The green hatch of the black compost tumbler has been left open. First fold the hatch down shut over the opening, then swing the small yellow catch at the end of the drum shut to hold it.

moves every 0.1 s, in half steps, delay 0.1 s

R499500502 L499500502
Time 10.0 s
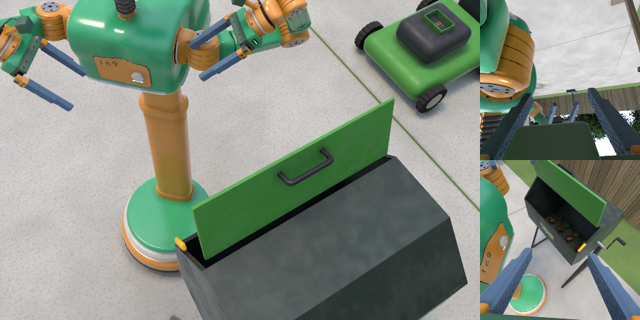C560 R427734423573567488483500401080e357732452 L486732444420554476528500404080e541744482

L500500500
L504498491498496499500
L512498474498492496500e499486502
L524500455500488493500e499476502
L537504438498482489500e498470499
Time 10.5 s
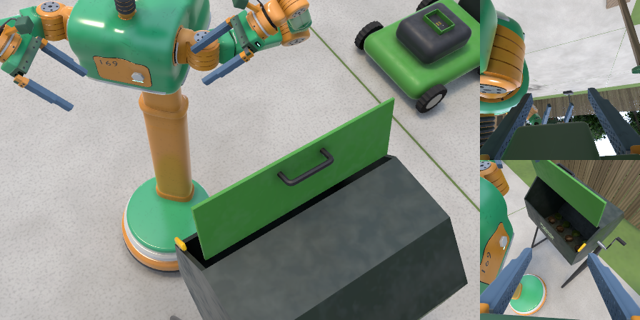C560 R427734423573568488483500401080e357732452 L488732439422556473532499405080e541743481

L550512423498478483500e498462493
L565520414500474477500e496456492
L580530410503472470500e494450488
L593542412503474462500e493450482
L603550422505476456500e491452478
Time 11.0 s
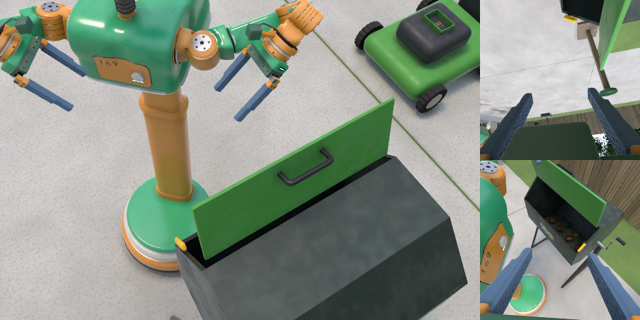C560 R427734423573567488483500401080e357732452 L505738417441571460550493414080e540732479

L611554436509478452500e490456473
L612554451512482451500e490460470
L607550468513488452500e488464469
L599540482514492455500e490470470
L584532491514494461500e490478473
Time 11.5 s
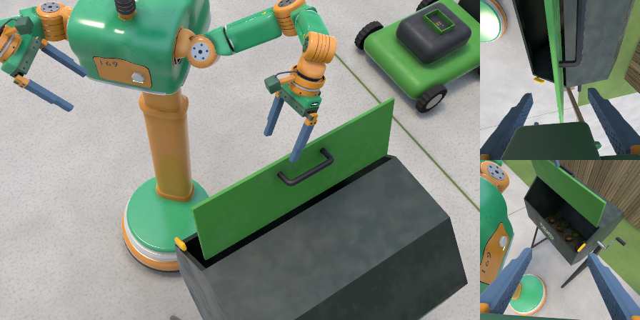C560 R427734423573568488483500401080e357732452 L535753402481591464555480419080e538721470

L567524498514496468500
L544514501510498477500
L522506501502498487500
L508500503
L499498504500500497500
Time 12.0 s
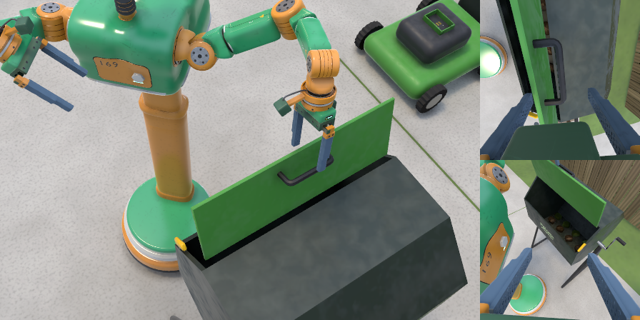C560 R427734423573568488483501401080e357732452 L548757401501596472552475419080e537717465

hold
R498500503
hold
hold
L498498506
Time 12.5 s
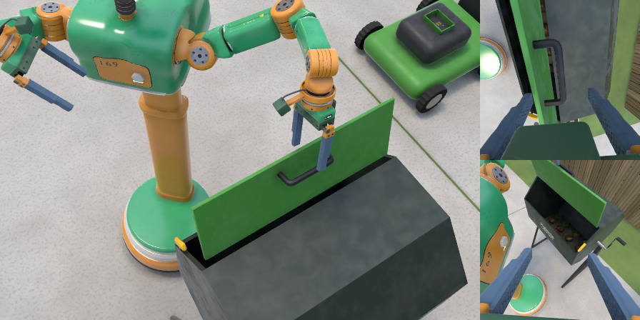C560 R427734423573568488483501401080e357732452 L548757401502596472552475418080e537717465

hold
hold
hold
hold
L498500503500500500460
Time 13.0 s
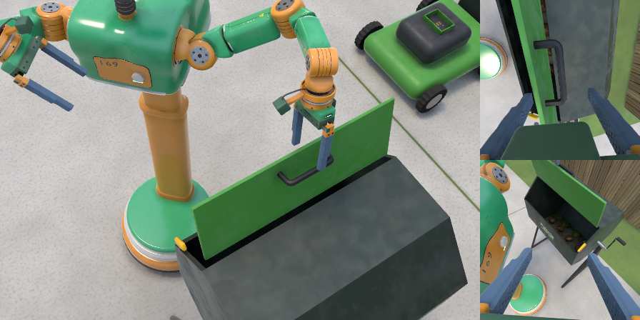C560 R427734423573568488483501401080e357732452 L548757401502596472552475418080e537717465

L498500503500500500460
L498498503500500500460
L498498503500500500477
hold
hold
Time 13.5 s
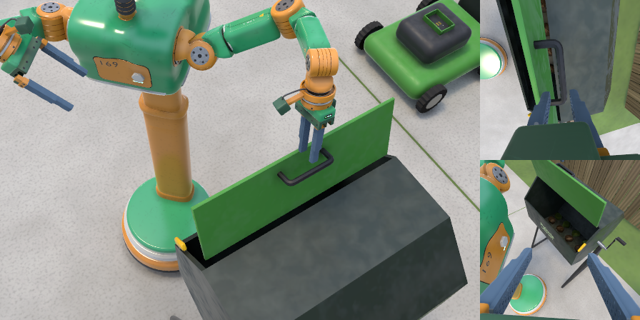C560 R427734423573568488483501401080e357732452 L548757401502596472552476418028e537717465

L498504499
L499514494
L498528489
L499544484
L500554483
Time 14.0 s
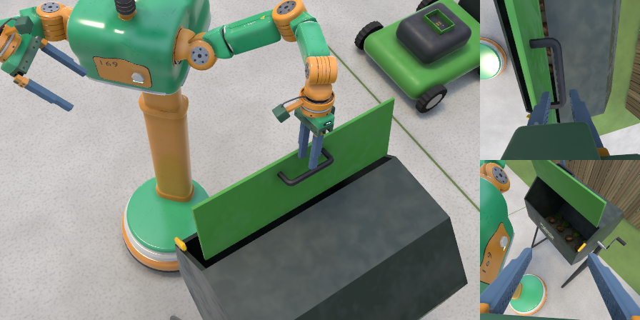C560 R427734423573568488483501401080e357732452 L548762399502596472552476418028e537718464

L500556483
L500550487
L499538492
L497522498
L497508500
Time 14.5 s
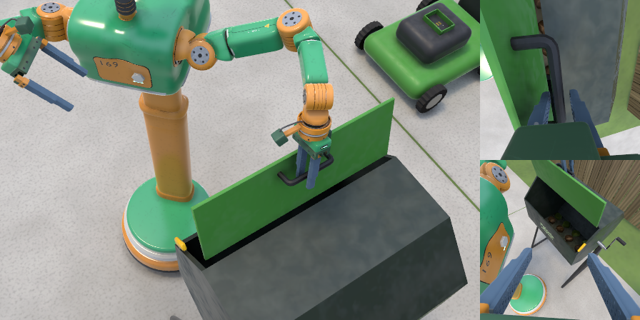C560 R427734423573568488483501401080e357732452 L548776394501596472552476418028e540724462

hold
hold
L498500503500500500473
hold
hold
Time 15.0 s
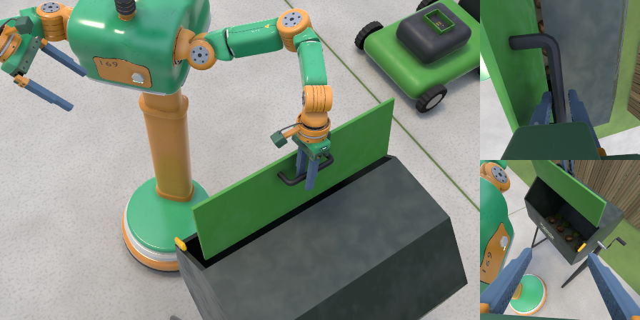C560 R427734423573568488483501401080e357732452 L548776394501596472552476418014e540724462

L500498503
hold
hold
hold
R504514495498504499500 L491498516
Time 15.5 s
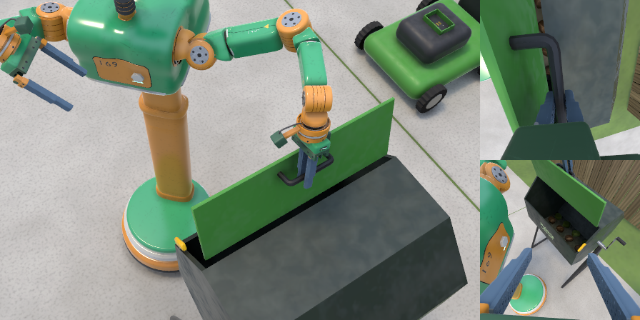C560 R427734423573568488483501401080e357732452 L548776394501596472552476418014e540724462

R508532483498508496500 L480502533499500502500
R512552471498512493500 L465510556499502504500
R513568462499518492500 L455520574499502504500
R522580457500522493500 L451532578501502506500
R528586453499522494496 L452544577504502505500
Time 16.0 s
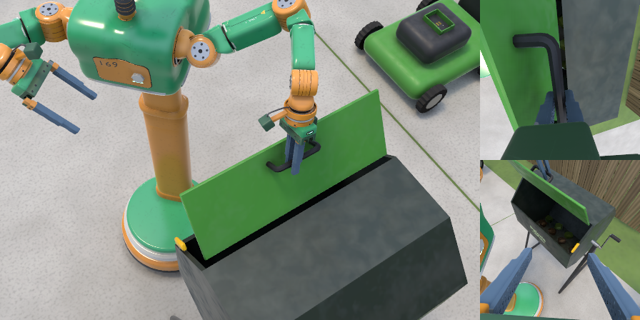C560 R431747415574564479472501404080e355739453 L540779406500595468552473419014e538722474

R533588452499522494500 L459556572504502505500
R535588456501524496493 L462566564501502506500e485522554
R538588459502524497500 L468576556501502506500e490528543
R543588460502522497491 L474582548502502507500e493520530
R544590461503522500500 L480588537502502507500e500518510
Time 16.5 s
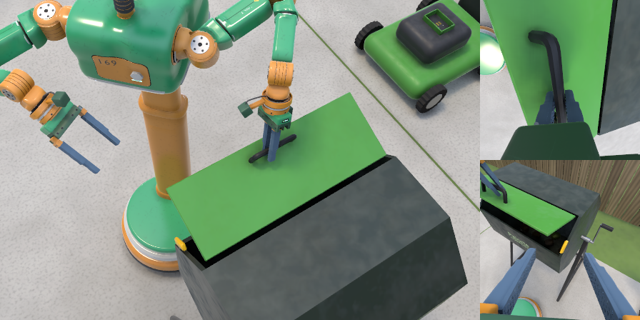C560 R441774403571560465452505412061e357753449 L528798424494594466552474419014e532726492

R546588462504522501491 L487592528501502506500e510522497
R549588464504524501500 L494594518501502506500e522530481
R551588466506524502491 L498594509502502507500e530540467
R551588468506522505500 L506590499e532548461
R550588470506522505493 L510580493502502504500
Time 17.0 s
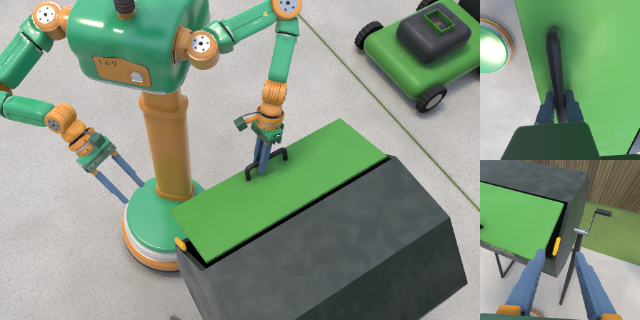C560 R454795394564563455437508422043e367763443 L525821427489593464552475419014e536734490

R549588472505524506500 L512562491
R549586474507524508500 L512546491500500500500
R548580479508522509500 L510534493
R544572481507520508500 L509524494
R532554484504514508500 L508518496502502501500
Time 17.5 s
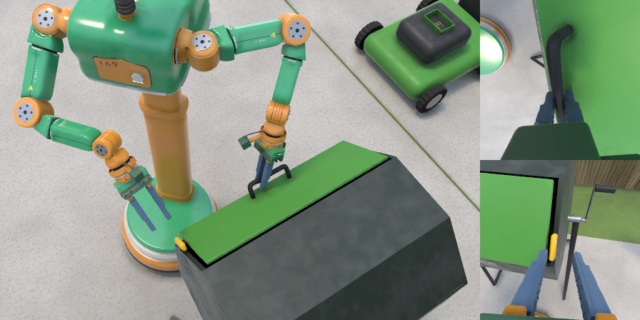C560 R468818387550570449423509437036e389775439 L528836424487592463552475419014e541743481

R518534489502510507500 L507514498
R508516496 L507508500
R502504501500502500500 L505502504
hold
hold
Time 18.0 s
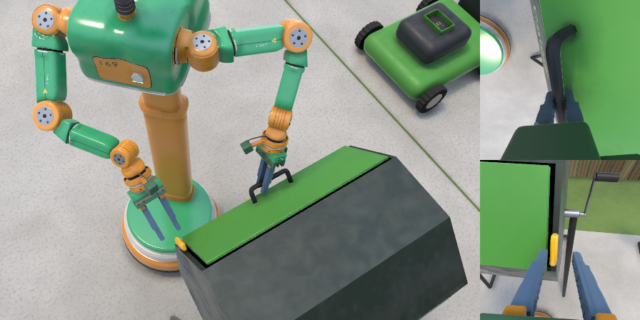C560 R472825384544573447419507442036e399778439 L528838422486592463552475418014e542744478

hold
hold
R499498504
R498498506
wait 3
R510506500
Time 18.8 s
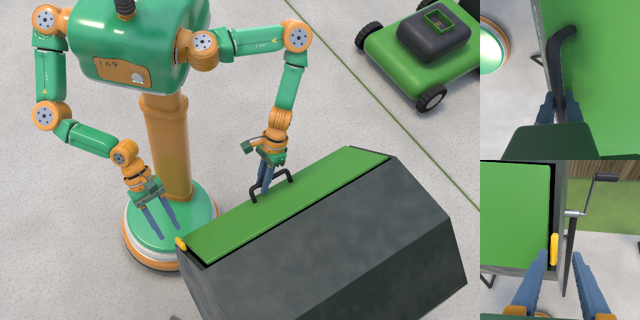C560 R472825385544573447419507442036e399778439 L528838422486592463552475418014e542744478

R522516494499498502500
R528526486
R528530483499498502500
R524528485
R516520489
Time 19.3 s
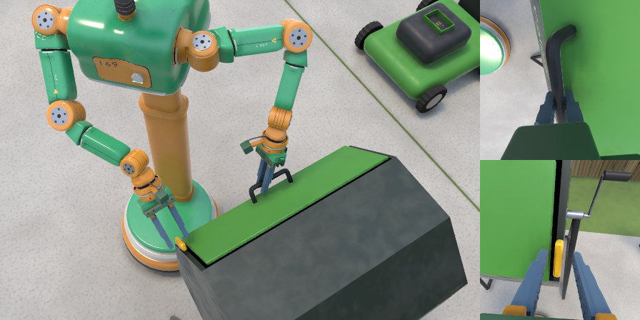C560 R478831381544573448420506441036e408777439 L528838422486592463552475418014e542744478

R505510496
R500502503
hold
R500498503498500499465
hold
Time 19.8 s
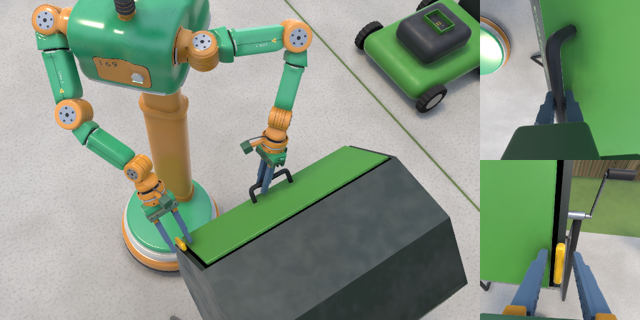C560 R479833379544572447420506441027e412776440 L528838422486592463552475418014e542744478

R499498504500500500500
hold
hold
hold
R502500507496490505500
R504500508492480511500
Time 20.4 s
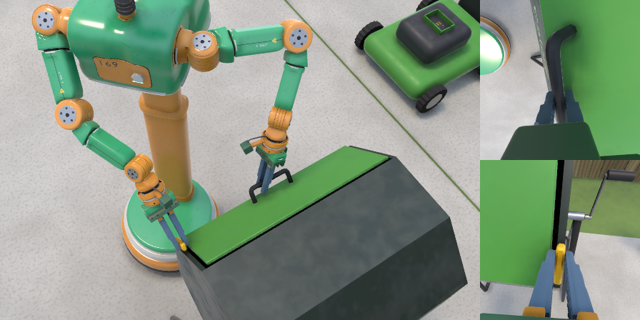C560 R479833379544573447420505440013e413776440 L528838422486592463552476418014e542744478

R506500509486474515500
R507500510484470515500
R506500512484468515500
R506502512485468516500
R506502512484468518500
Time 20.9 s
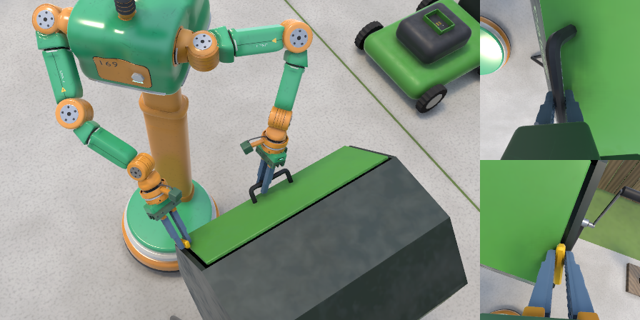C560 R481833381545573448437484424013e413775439 L528838422486592464552476418014e542745477

R506502512482468517500
R504502511484468515500
R503504512484468515500
R503504512482468517500
R502504511484468518500
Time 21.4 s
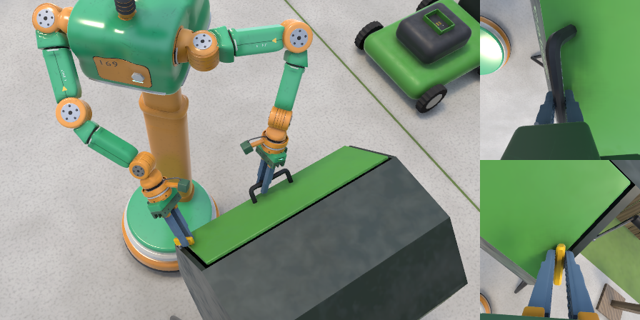C560 R483834383547572448465462415013e413773438 L528838422486592464552476418014e542745477

R502504511485468516500
R500506510482466517500
R500506510482468517500
R498506509484468518500
R498506509484468518500
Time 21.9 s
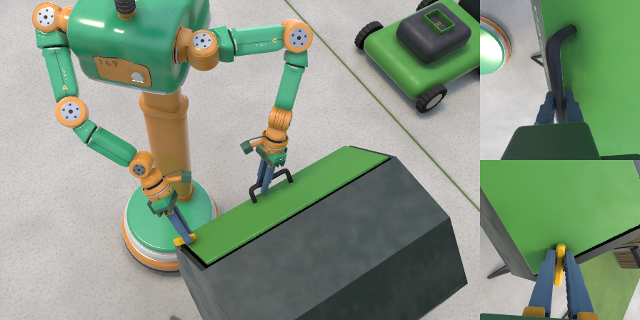C560 R484836386549571450493446416013e412772437 L528838422486592464552476418014e542745477

R498506509482470517500
R497506508481470518500
R497506508481468518500
R495506506481468518500
R495506506481470518500
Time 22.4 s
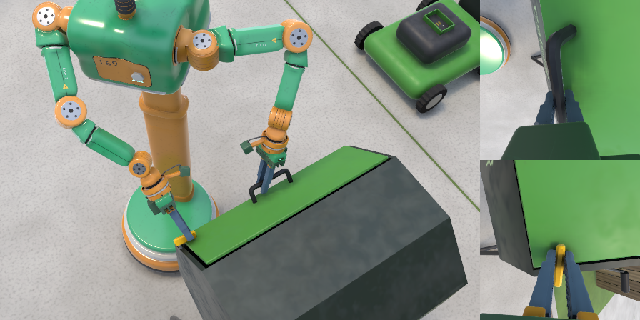C560 R483838388552571452528433431012e411771436 L528838422486592464552476418014e542745477

R494508505481470518500e496502499
R494508505481470518500e493504500
R492510507484472518500e494500498
R492510507486476515500e496500499
R492510507492484511500e497500500
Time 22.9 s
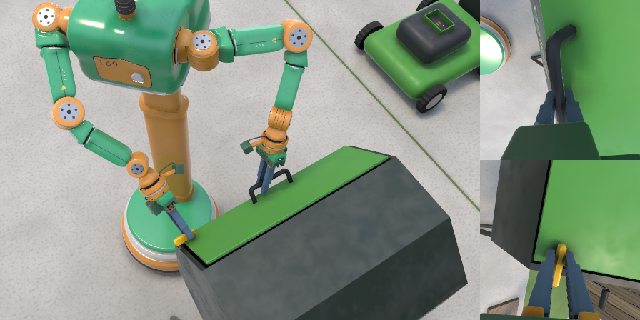C560 R483839389554570453550428451015e410772436 L528838422486592464552476418014e542745477

Re500498500
hold
hold
R491510508495488514500
R488512509492480521500e505492496
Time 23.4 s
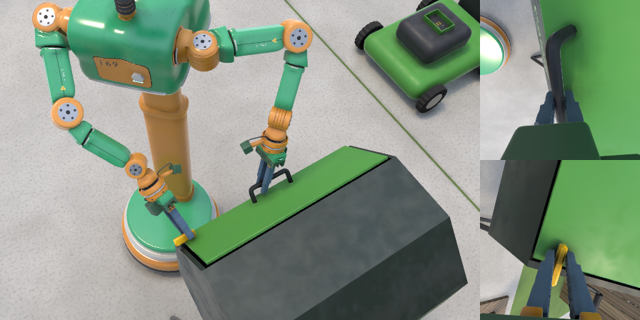C560 R483839389555569453554428457016e410772436 L528839422486592464552476418014e542745477

R487512510494484518500
hold
hold
R490512510502496507514 L505496504501500498518
hold
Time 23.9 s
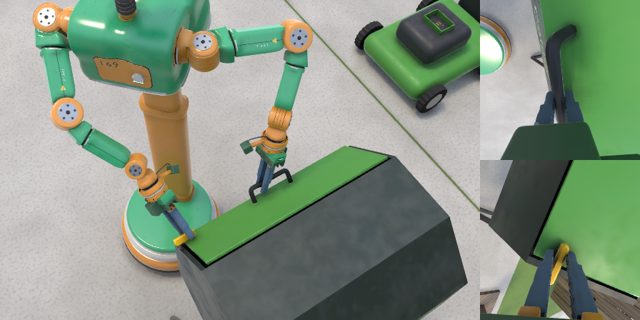C560 R482839389554570454562430465019e409771436 L528839423486592464552476418014e542745478

hold
hold
R495496506 L498496503
R490486513 L497484510
R483470520499500502517 L498470523500500500519
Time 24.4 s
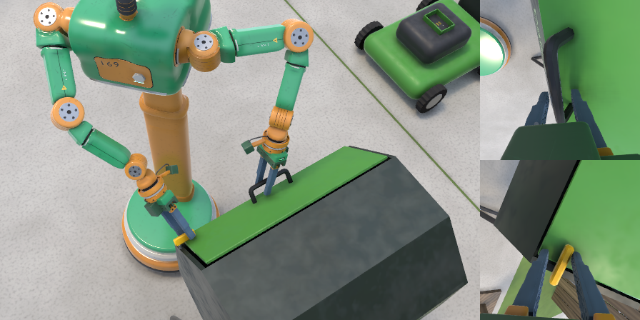C560 R481841389553572455564432466033e409771435 L529838423486592464552476418032e542744478

R477444528500500500500 L491458548
R476422529500500500537 L487452568500500500540
R481414526 L483458580500500500529e471424528
R488416519 L479472582e477422498
R496434512 L482484564e486442485
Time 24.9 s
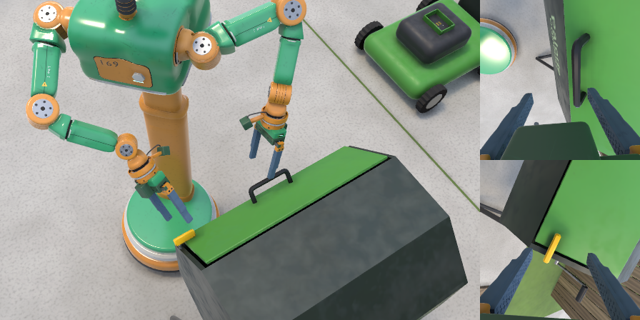C560 R476825396552573455565432466080e397762431 L527827436487592464552476418080e536730488

R501458506 L487492540e492468487
R500480503 L492498521e499486492
Le502496491
R499498502 L496500502500500500500
L496500502
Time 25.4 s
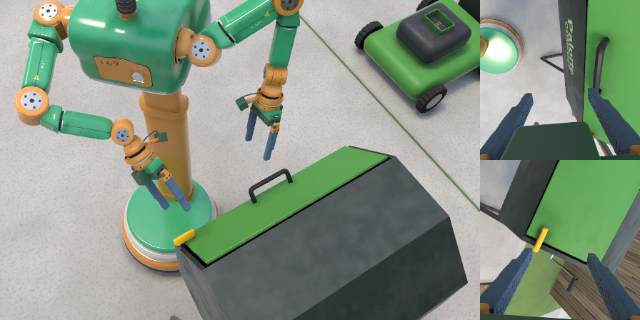C560 R475814397552573455565432466080e395756429 L525825446486592464552476418080e534722486

hold
hold
hold
L497502500
R497500500
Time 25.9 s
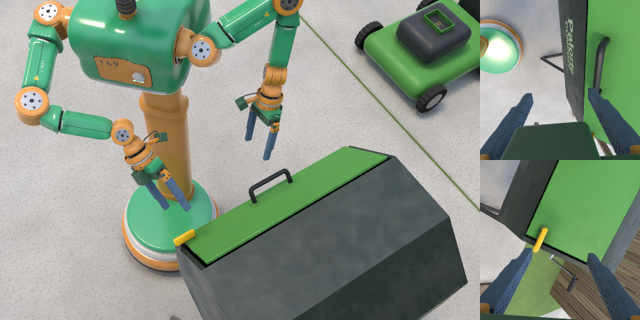C560 R476814397552573455565432466080e395756429 L525825446486592464552476418080e534722487

hold
L496500502
hold
hold
hold
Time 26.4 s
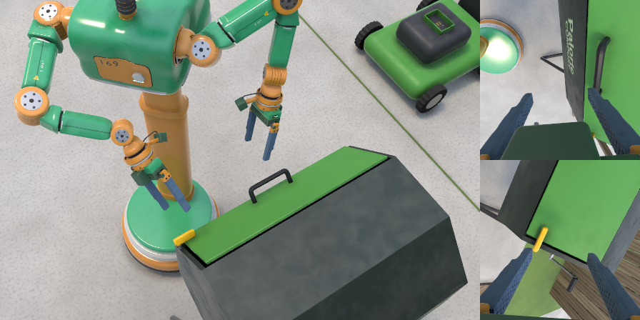C560 R475814397552573455565432466080e395756429 L525825446486592464552476418080e533723487

hold
hold
hold
R498500503
hold
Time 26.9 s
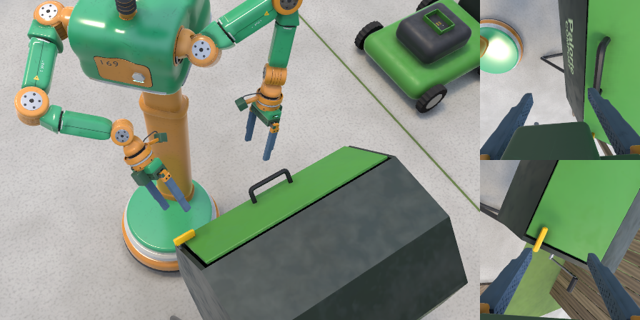C560 R475814397552573455565432466080e395756429 L525825446486592464552476418080e533723487

hold
hold
hold
hold
hold
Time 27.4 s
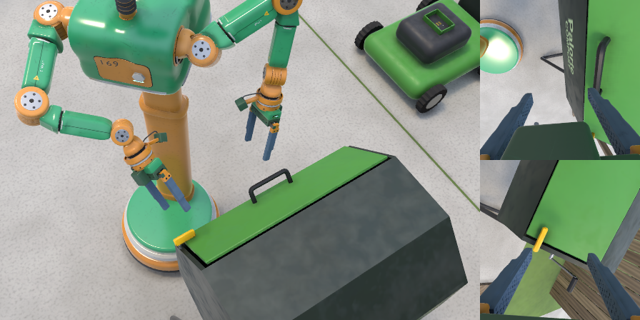C560 R475814397552573455565432466080e395756429 L525825446486592464552476418080e533723487

done
